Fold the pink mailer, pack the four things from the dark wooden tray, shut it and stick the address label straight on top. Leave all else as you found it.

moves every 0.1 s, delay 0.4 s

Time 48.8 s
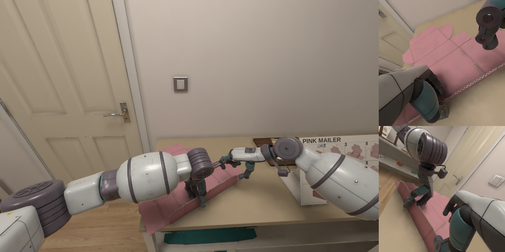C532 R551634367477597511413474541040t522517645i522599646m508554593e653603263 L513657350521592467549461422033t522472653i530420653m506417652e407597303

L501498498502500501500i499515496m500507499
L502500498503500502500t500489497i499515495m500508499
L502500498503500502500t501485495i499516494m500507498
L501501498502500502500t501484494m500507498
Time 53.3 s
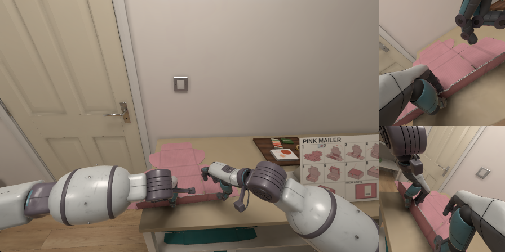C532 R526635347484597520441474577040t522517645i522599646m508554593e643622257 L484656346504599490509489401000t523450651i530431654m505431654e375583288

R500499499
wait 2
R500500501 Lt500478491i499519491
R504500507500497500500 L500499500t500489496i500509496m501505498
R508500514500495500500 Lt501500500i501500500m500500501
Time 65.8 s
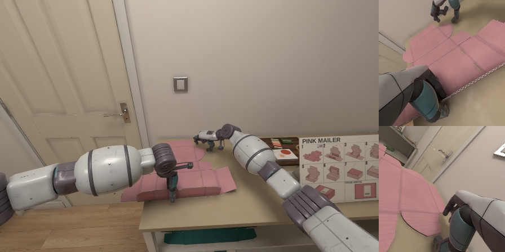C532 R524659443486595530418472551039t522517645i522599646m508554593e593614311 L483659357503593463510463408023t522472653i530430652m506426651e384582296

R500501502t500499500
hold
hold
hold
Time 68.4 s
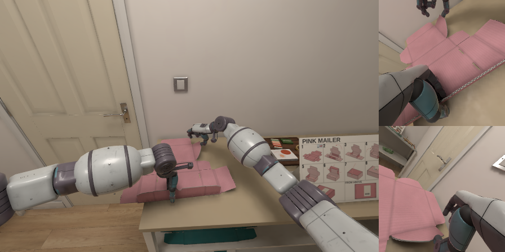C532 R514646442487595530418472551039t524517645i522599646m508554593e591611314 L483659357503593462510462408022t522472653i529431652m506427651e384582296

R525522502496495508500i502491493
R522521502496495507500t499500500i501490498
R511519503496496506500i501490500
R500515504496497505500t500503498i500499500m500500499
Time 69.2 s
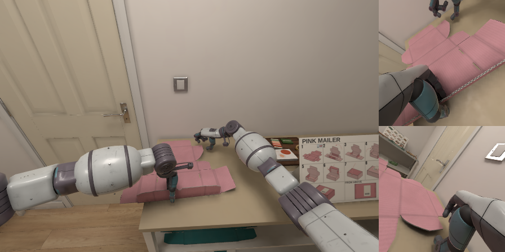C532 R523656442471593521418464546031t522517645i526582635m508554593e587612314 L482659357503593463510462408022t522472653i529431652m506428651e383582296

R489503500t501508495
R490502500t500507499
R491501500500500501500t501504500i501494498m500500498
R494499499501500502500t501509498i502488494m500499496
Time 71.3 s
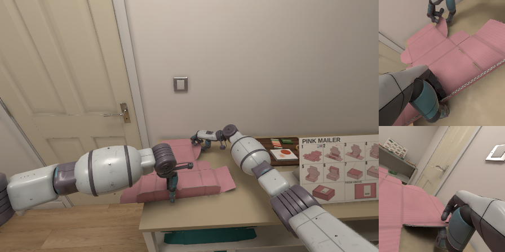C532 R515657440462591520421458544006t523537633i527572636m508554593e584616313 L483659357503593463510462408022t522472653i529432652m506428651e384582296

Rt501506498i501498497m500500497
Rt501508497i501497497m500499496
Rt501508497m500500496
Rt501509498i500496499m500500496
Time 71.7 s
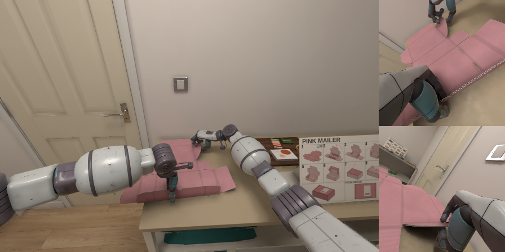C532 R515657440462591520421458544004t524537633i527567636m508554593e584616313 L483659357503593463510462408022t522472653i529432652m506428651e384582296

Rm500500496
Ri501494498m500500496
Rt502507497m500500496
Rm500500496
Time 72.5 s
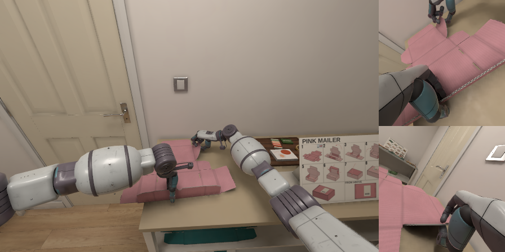C532 R515657440462590520421457543000t523541634i528566635m509555583e584616313 L483659357503593463510462408022t522472653i529432652m506428651e384582296

R502462483511494499500e529506485
R504456476513493499500e535507482
R505458472513493499500
R504462468513493498500
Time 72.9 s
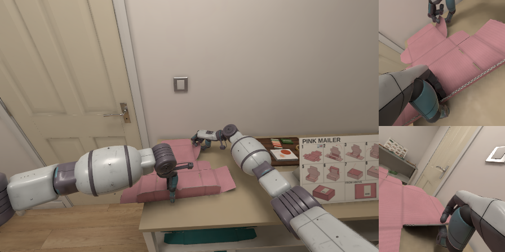C532 R515653438463590523420456540000t523540634i528566635m509555580e587617311 L483659357503593462510462408021t522472653i529432651m506428651e384582296

R504464464513493498500
R505470459513493498500
R505476455513493497500
R505483452513493497500
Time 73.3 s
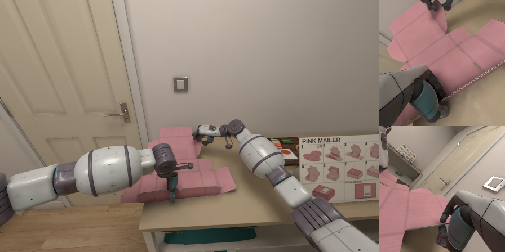C532 R516637429462585535416452525000t523540634i528566635m509555580e598620305 L483659357503593463510463408021t522472653i529432651m506428651e384582296

R505489450513493497500
R505496449513494497500t502510496i501494497m500500499e533507460
R505502448513496497500e532507456
R505509449513498498500e529509451
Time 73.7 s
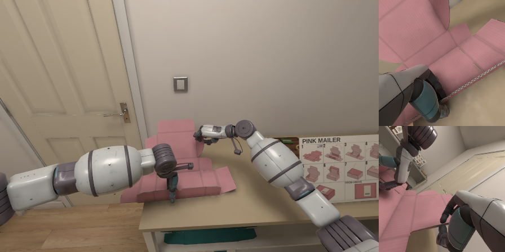C532 R518624411462578549412453507000t523540634i528564634m509556579e611623293 L483659357503593463510463408021t522472653i529432651m506428651e384582296

R505516450513499499500e526511447
R505522452513500500500
R504525457513501500500
R503523467510501500500 L499513497
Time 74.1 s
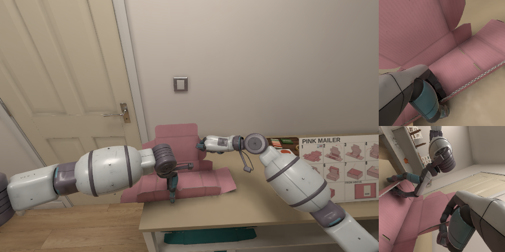C532 R520623389462569562410457491000t522542634i528564635m509556578e625627277 L483659357503593463510462408021t522472653i529432651m506429651e384582296

R501514483 L499513497
R495496511493499500500
R491483533484499501500
R490478546480499501500 L499514498
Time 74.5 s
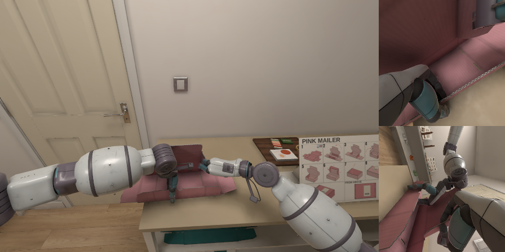C532 R522631370462555574410460484000t521542634i528564635m509556578e634632254 L483659357503593463510463408021t522472653i529432651m506428651e384582296

R491482547479500502500t504508497
R494488546480503503500 L499514497
R498494546481506504500
R500498547482507504500
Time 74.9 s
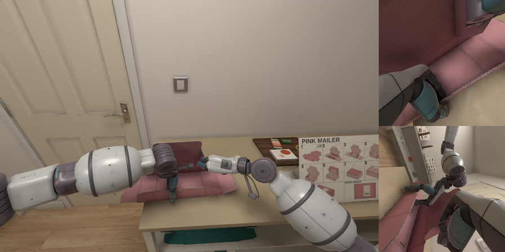C532 R520628375461563568410458488000t522543633i528564635m509556578e633631258 L483659357503593463510463408021t522472653i529432651m506428651e384582296

R501501545484507504500
R501502536487506504500
R501502525491505503500t505506498
R501501513 L499514497
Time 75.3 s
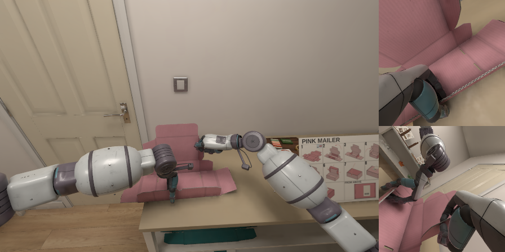C532 R518623394461578549412453505000t522543633i528565635m509556578e624626279 L483659357503593463510463408021t522472653i529432651m506428651e384582296

hold
R500501502
hold
R500503502t504505498i501494496
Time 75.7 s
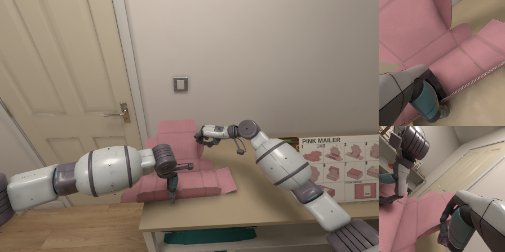C532 R518623406461584537415451519000t521543633i528565636m509556578e616623291 L483659357503593463510463408021t522472653i529433651m506429651e384582296

Rt501502500i500498499
Rt500499500i500501500
hold
R499502502t500499500i500502500
Rt501498500
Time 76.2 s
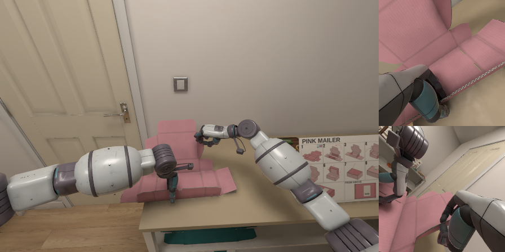C532 R518623406461584538415451519000t521543633i528565636m509556578e616623291 L483659357503593463510463408021t522472653i529433651m506429651e384582296

Rt501496500i500503500
Rt502493501i499508500m500499504
Rt503490501i498512500m500498508
Rt504487500i498514499m500498509
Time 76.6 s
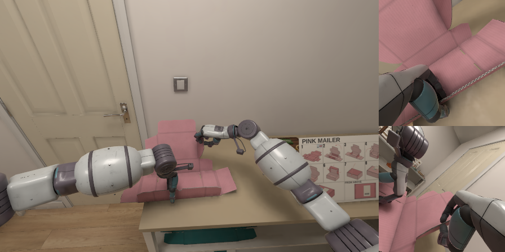C532 R518623406461584538415451519000t521542633i528566636m509556578e616623291 L483659357503593463510463408021t522472653i529433651m506429651e384582296

Rt503487499i498513499m500500508
Rt501489502i499511500m500500505
Rt499489508i498511502m500501505
Rt496489513i498510507m500501504
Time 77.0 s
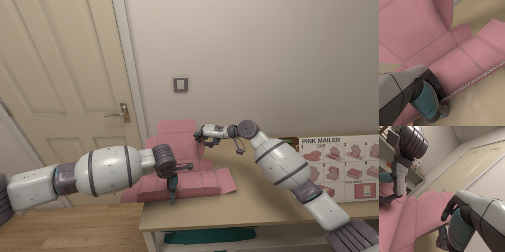C532 R518623406461584539415451519012t523533634i526576636m509554583e616623291 L483659357503593463510463408021t522472653i529433651m506429651e384582296

Rt497494514i497509511
Rt499495511i498510516m500500501
Rt501495506i499510512
Rt502492503
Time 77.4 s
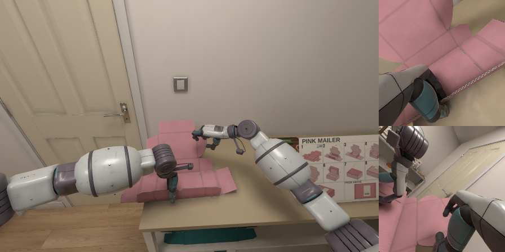C532 R518623406461584539415451519032t524520637i525590636m509554590e616623291 L483659357503593463510463408021t522472653i529433651m506429651e384582296

Rt503495501i500504501
Rt502498500
Rt500501500
Rt497502500
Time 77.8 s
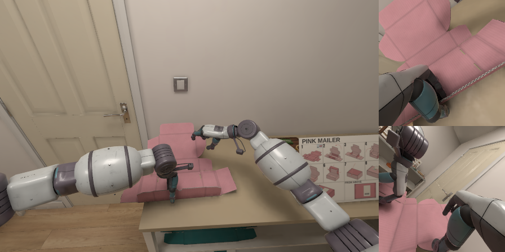C532 R518623406461584539415451519049t522510652i522605653m509554593e616623291 L483659357503593463510463408021t522472653i529433651m506429651e384582296

R502502500
R513498491
R523495484499501500500
R521497493494505502500
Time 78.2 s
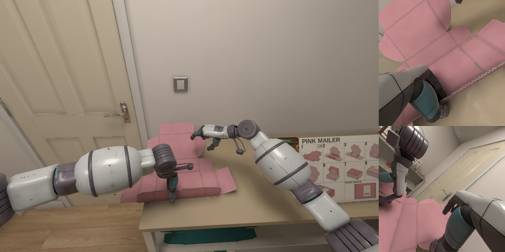C532 R518623406461584539415451519055t524506653i522608654m509554593e616623291 L483659357503593463510463408021t522472653i529433651m506429651e384582296

R510502508489509504500
R504505518486511505500
R503506518486512505500
R505507517486512505500
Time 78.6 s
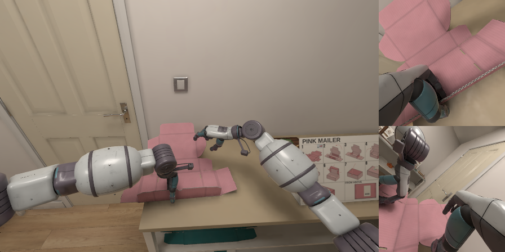C532 R525621401461584538415451521054t522507653i522608654m509554593e622622286 L483659357503593463510463408021t522472653i529433651m506429651e384582296

R506507516487512504500
R506507516487513504500
R506508515487513505500
R506509515487512505500
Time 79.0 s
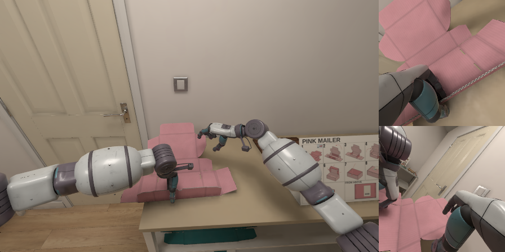C532 R527622406460587529423451541054t522507653i522608654m509554593e621621288 L483659357503593463510463408020t522472653i529433651m506429651e384582296

R507509515487512504500
R507509514487512504500
R508510513487512504500
R507509511489510504500
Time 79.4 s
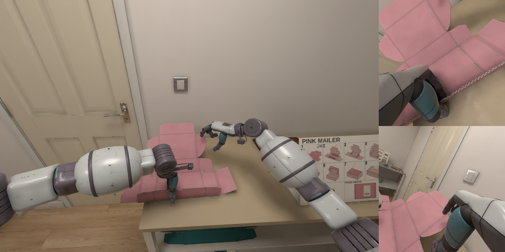C532 R529625411458589519436457563054t522507653i522608654m509554593e619621291 L483659357503593463510463408021t522472653i529433651m506429651e384582296

R505507508493507503500
R502505505496504501500
hold
hold
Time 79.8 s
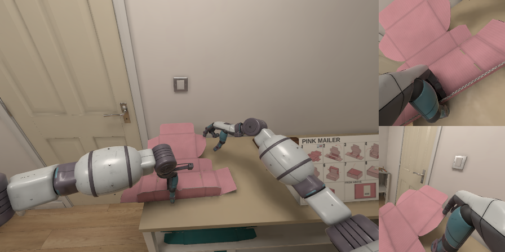C532 R532628416455589509451467581054t522507653i522608654m509554593e616620293 L483659357503593463510463408021t522472653i529433651m506429651e384582296

hold
hold
hold
hold
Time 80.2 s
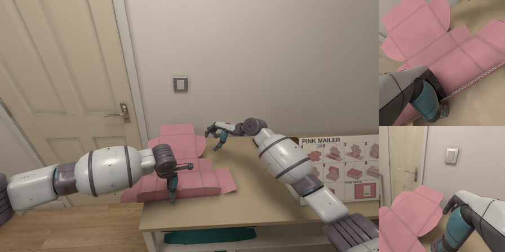C532 R533629418453588505458472586054t522507653i522608654m509554593e615620294 L483659357503593463510463408020t522472653i529433651m506429651e384582296

hold
R500511510498505505500t500497500i500503501
R500520518496511509500t500494500i500506501
R499525522495513511500t500491500i500509500
R500523522495513511500t500489500i500510500
R500524520495514512500t500489500i500508500
R500525519495514512500t500489499i500509499
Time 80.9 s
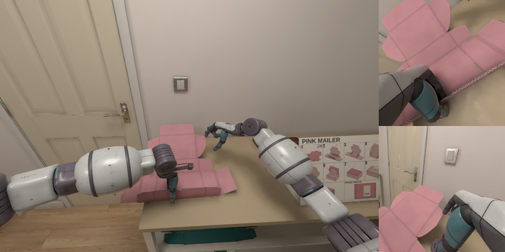C532 R534630419451587506461472587055t522507653i522609654m509554593e615621294 L483659357503593463510463408021t522472653i529433651m506429651e384582296

R499526518495514511500t500492498i500507498
R499526518495514511500
R499527517495514511500
R500526514496514511500t500499500
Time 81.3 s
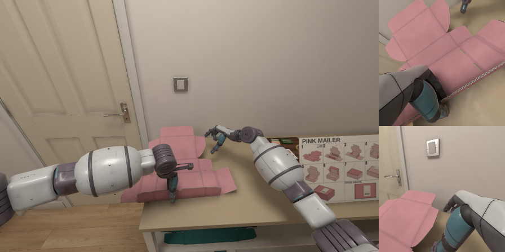C532 R533639427439578510482474595074t521494653i521622655m509554593e608627292 L483659357503593463510463408021t522472653i529433651m506429651e384582296

R502523500497513510500
R504519483499513509500
R504516474500513508500
R504514472500512507500
